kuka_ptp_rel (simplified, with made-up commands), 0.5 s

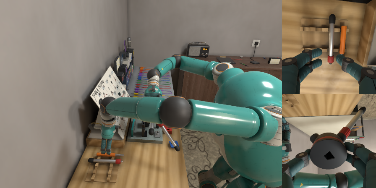R joints 89 70 -62 116 -50 35 42, 448 8 254, -2 90 -43, -100 -3 -1, 56, tips 0 -39 145, 12 35 146, -12 34 146. L joints 124 42 -112 66 -63 62 -48, 646 118 125, 11 -5 -99, 2 -100 6, 26, tips 0 22 145, 12 -21 147, -12 -21 146. Torso joints 415. Base. Camera 453 751 747, 6 -88 -47, -100 -8 1

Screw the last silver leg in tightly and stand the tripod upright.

R: PTP_REL {A1 -0.05, A2 0.02, A3 0.02, A4 0.01, A5 0.03, A6 0.01, A7 -0.05}
R: GRIP(41.2)
L: PTP_REL {A1 -5.02, A2 -7.99, A3 -0.10, A4 -11.49, A5 -0.96, A6 0.84, A7 -2.08}
